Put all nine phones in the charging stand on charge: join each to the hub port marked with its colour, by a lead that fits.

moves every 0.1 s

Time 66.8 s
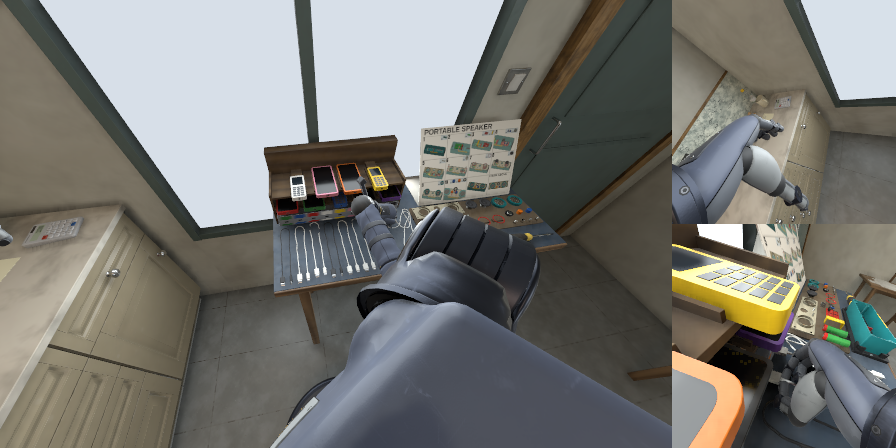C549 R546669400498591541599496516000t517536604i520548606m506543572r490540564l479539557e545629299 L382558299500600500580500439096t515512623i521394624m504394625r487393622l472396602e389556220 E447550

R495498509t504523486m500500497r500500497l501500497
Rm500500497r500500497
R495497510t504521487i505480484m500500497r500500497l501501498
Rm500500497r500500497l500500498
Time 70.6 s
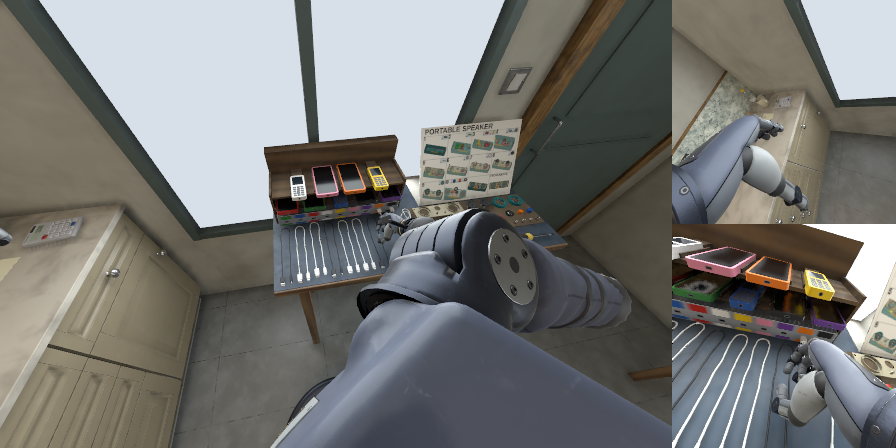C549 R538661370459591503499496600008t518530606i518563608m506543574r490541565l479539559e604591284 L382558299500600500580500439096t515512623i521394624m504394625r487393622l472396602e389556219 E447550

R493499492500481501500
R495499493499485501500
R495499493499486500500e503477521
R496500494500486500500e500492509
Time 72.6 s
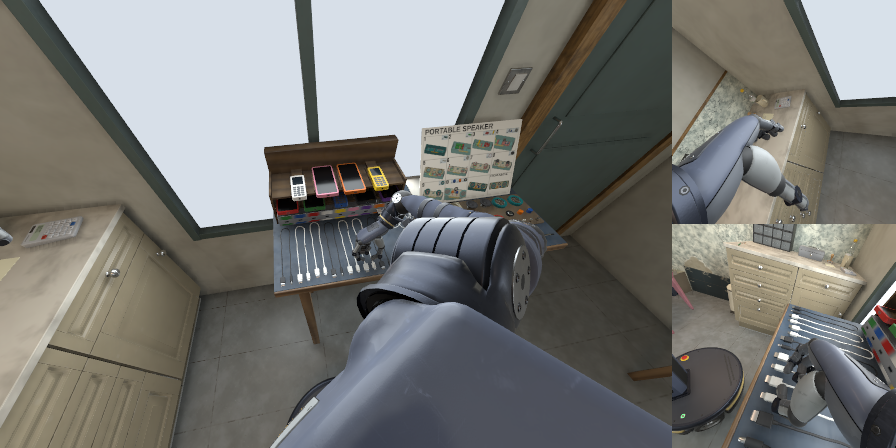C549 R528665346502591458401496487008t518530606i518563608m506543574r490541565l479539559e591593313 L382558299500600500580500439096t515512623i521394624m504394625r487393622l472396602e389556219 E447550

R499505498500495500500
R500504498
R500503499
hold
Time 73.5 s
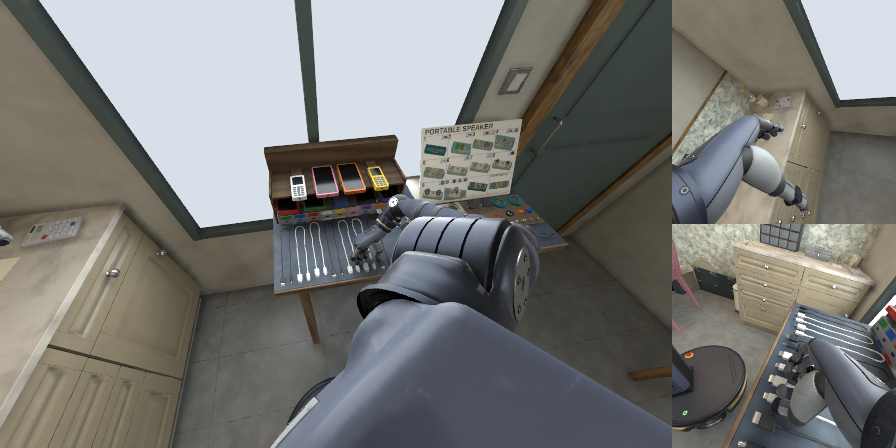C549 R527669344503590457401496484008t518530606i518563608m506543574r490541565l479539559e590595314 L382558299500600500580500439096t515512623i521394624m504394625r487393622l472396602e389556219 E447550

R499507498e498503500
R500506499e498504499
R500504500
R501503500
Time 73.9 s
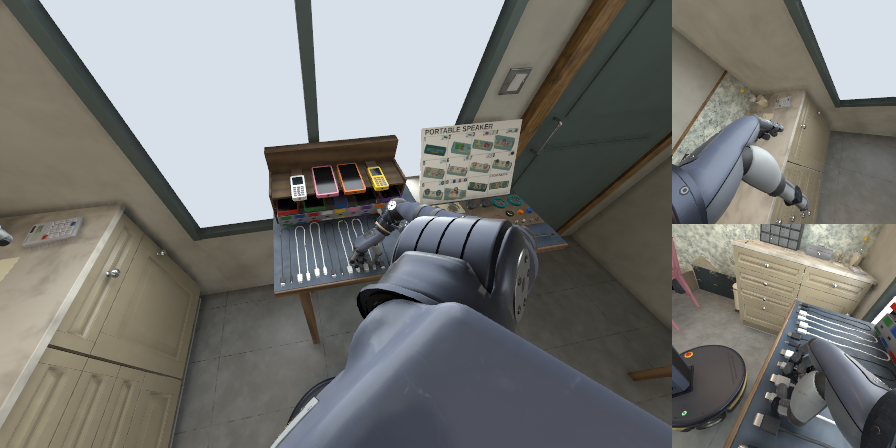C549 R526671344503591458401496485007t519531606i518563608m506543574r490541565l479539559e589596314 L382558299500600500580500439096t515512623i521394624m504394625r487393622l472396602e389556219 E447550

Rt499500501
hold
hold
Rt498499502
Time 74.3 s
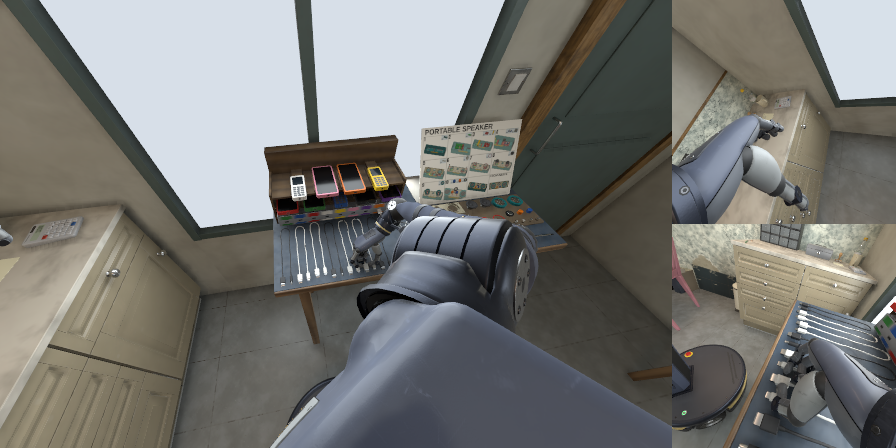C549 R527671344503591458401496484007t519531606i518563608m506543574r490541565l479539559e589596314 L382558299500600500580500439096t515512623i521394624m504394625r487393622l472396602e389556219 E447550

Rt499504501i501495500
hold
R500503500i501495500
Rt499499500i500498499
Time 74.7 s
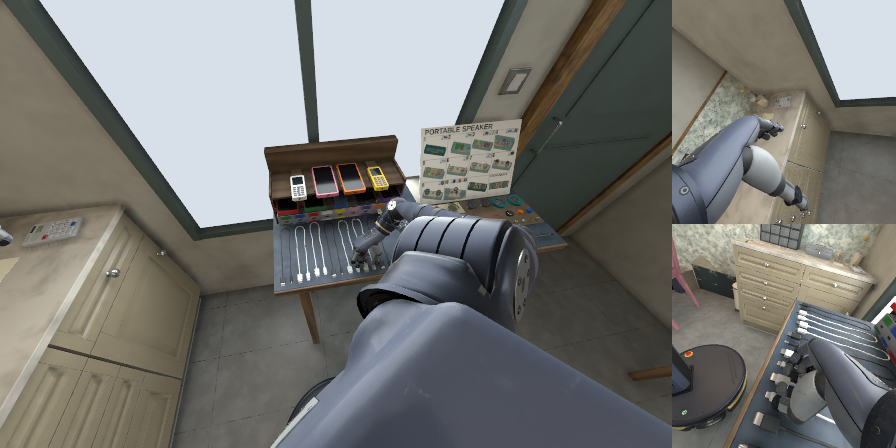C549 R526671344503591458401496484003t519533607i518560609m506543574r490541565l479539559e589596314 L382558299500600500580500439096t515512623i521394624m504394625r487393622l472396602e389556219 E447550

Rt499501499i500497498m500500498r500500498l500500498
Rm500500497r500500497
R500502502t499503499i501497498m500500497l501500497
R500502505m500500497r500500497
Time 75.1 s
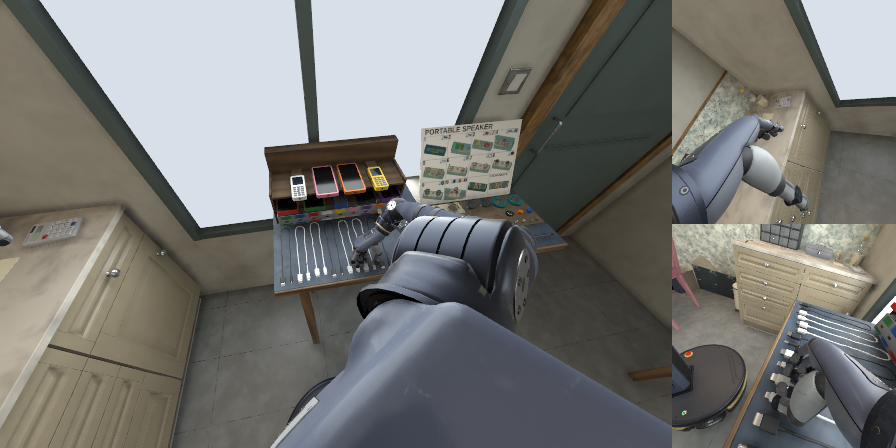C549 R526671344503591458401496484004t519533606i518560608m506544571r490541563l479539557e589596314 L382558299500600500580500439096t515512623i521394624m504394625r487393622l472396602e389556219 E447550

R499502510m500500497r500500497l500500498
R498503514
R498505515i500496499m500500497r499501498l500501498
R498507513
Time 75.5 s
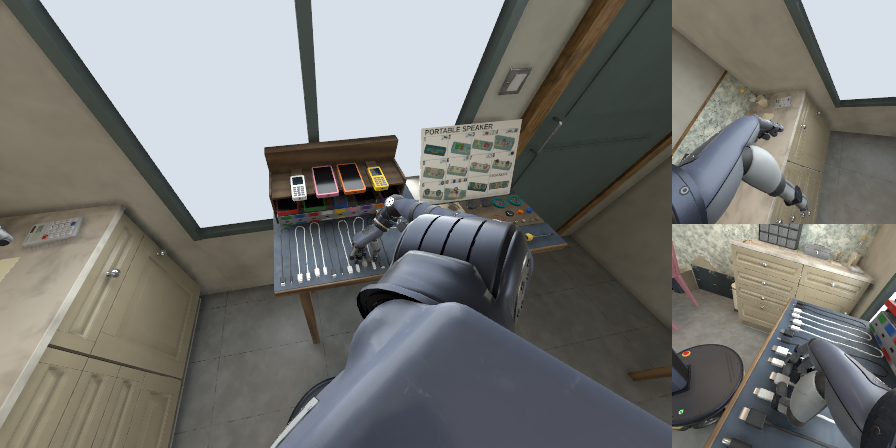C549 R526672349503590457401496485004t519533606i519560607m506544568r490541560l479540555e585597317 L382558299500600500580500439096t515512623i521394624m504394625r487393622l472396602e389556219 E447550

R499506509
R500504505
hold
hold
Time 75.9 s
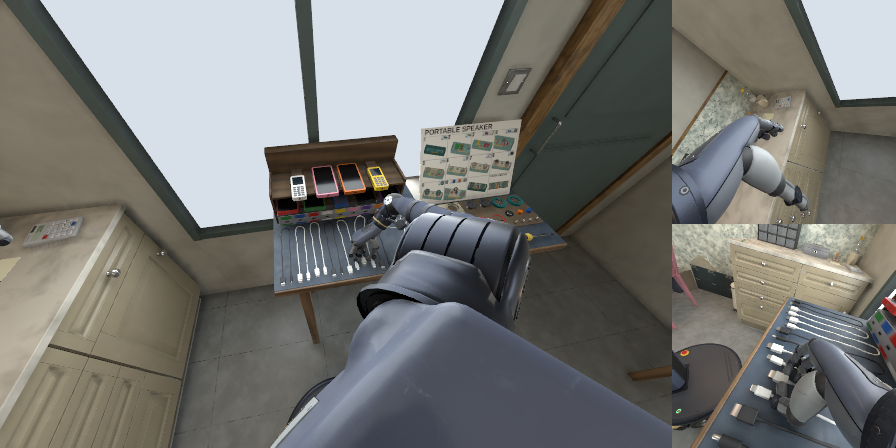C549 R525673351503591458401496484004t520533606i518560608m507544566r490541559l479540554e584598319 L382558299500600500580500439096t515512623i521394624m504394625r487393622l472396602e389556220 E447550

hold
R501502503
R500499503
R500498504
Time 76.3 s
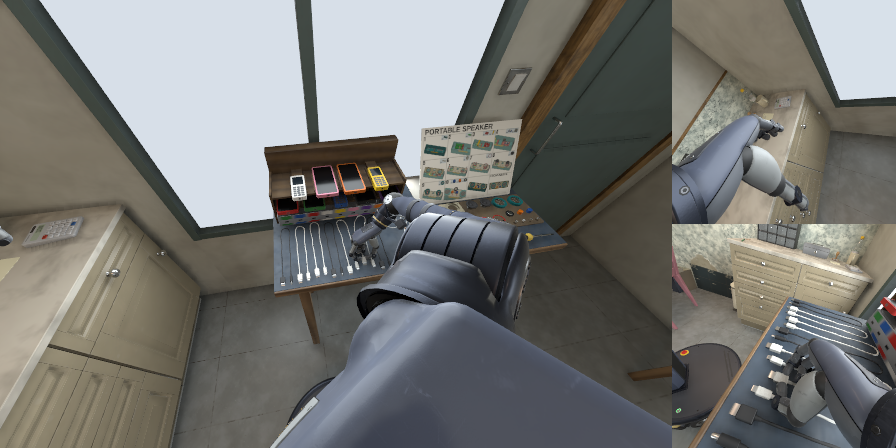C549 R525672351503591458401496484004t519533606i518560608m507544566r490541559l479540554e584598319 L382558299500600500580500439096t515512623i521394624m504394625r487393622l472396602e389556219 E447550

R500498505
R499498507t499502499
R498499509m500500501
R498504507r500500501
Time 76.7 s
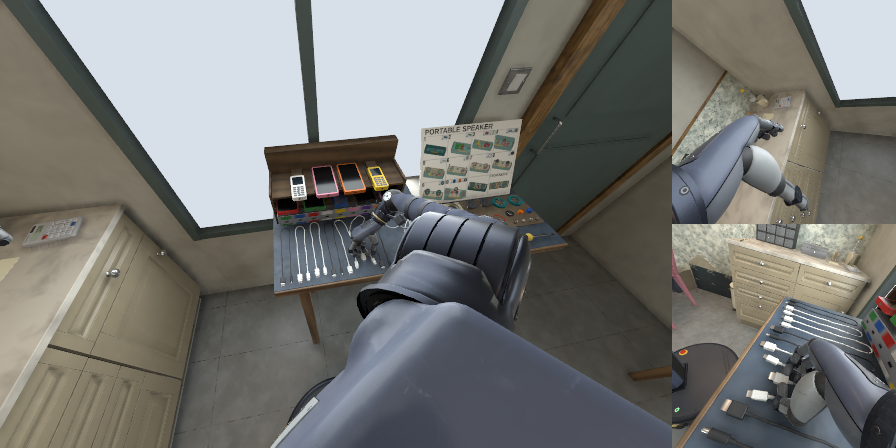C549 R525672355503591458401496484004t518533606i518560608m506544567r490541559l479540554e582598320 L382558299500600500580500439096t515512623i521394624m504394625r487393622l472396602e389556219 E447550

R499507504l500500501
R500506502
hold
hold
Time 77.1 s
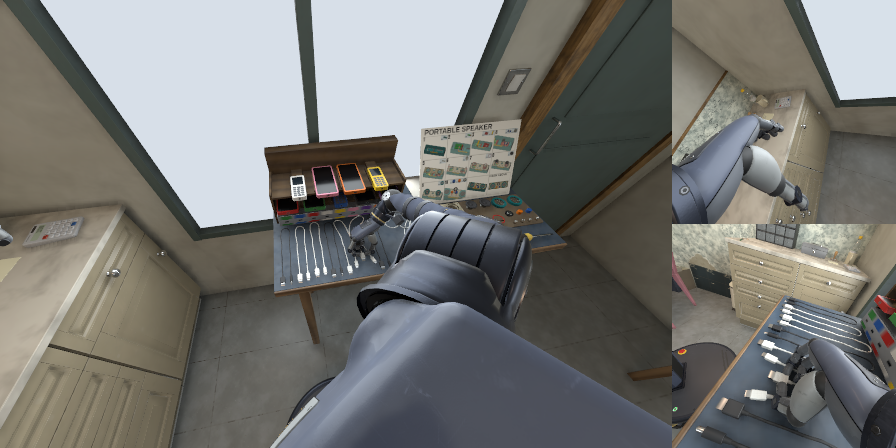C549 R524673356503591458401496484004t519533606i518560608m506544567r490541560l478540555e580599322 L382558299500600500580500439096t515512623i521394624m504394625r487393622l472396602e389556220 E447550

hold
R500502501t498503499
R500500501l501500499
R500498502r500500499
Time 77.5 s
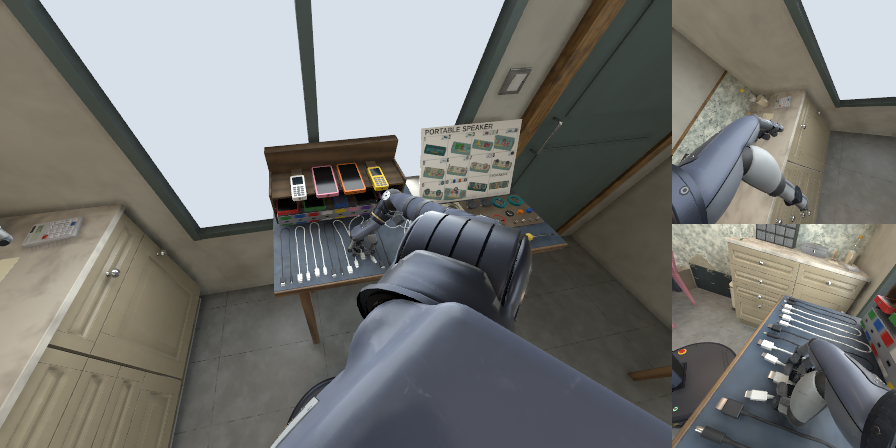C549 R524672356503591458401496484004t519533606i518560608m506544567r490541560l478540554e580598321 L382558299500600500580500439096t515512623i521394624m504394625r487393622l472396602e389556219 E447550

R500497503m500501499
R499498505
R499500507t500502499
R499504505m500500501r500500501
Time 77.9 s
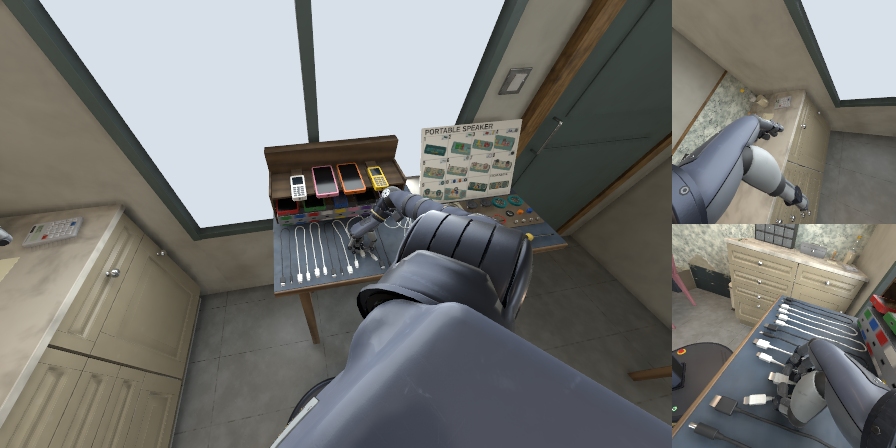C549 R524672358503591458401496484004t518533606i518560608m506545566r490541559l479540554e579599322 L382558299500600500580500439096t515512623i521394624m504394625r487393622l472396602e389556219 E447550

R499507503l500500501
R499506501
hold
hold
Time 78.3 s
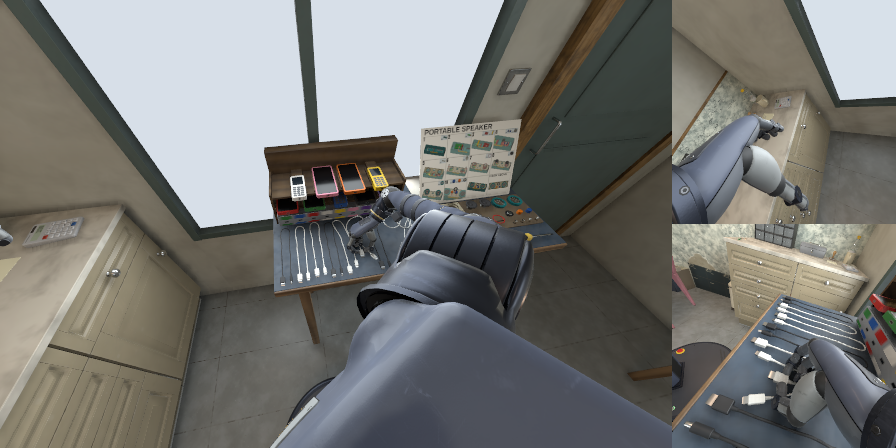C549 R524673359503591458401496484004t519533606i518560608m506544567r490541560l478540555e577599324 L382558299500600500580500439096t515512623i521394624m504394625r487393622l472396602e389556220 E447550

hold
R500504500t499505498i501494497
R501503500t499509496i502490495r500500499l501500499
Rt499512495i502488494m500500498r500501498l500501498
R500502500m500500497r500501497
R500501500l500501498
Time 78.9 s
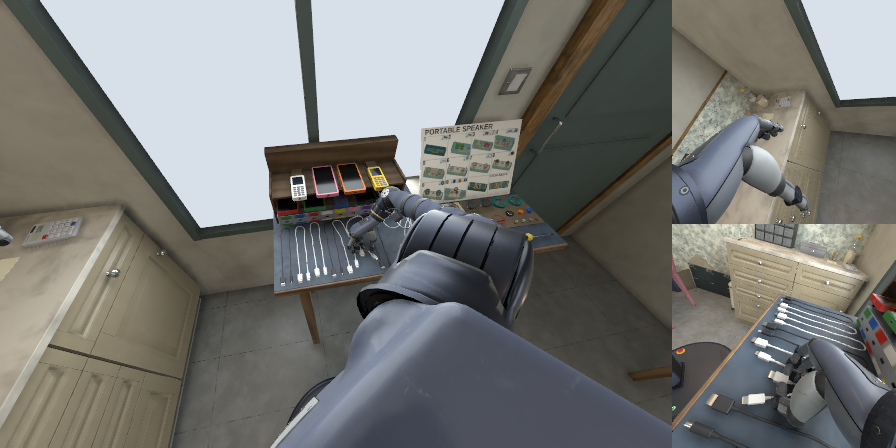C549 R524673359503591458401496484004t519533606i518560608m507544566r490542558l478541553e578599323 L382558299500600500580500439096t515512623i521394624m504394625r487393622l472396602e389556219 E447550

R500501500m500501498r500501498
R500500500
R500498500
R500497500
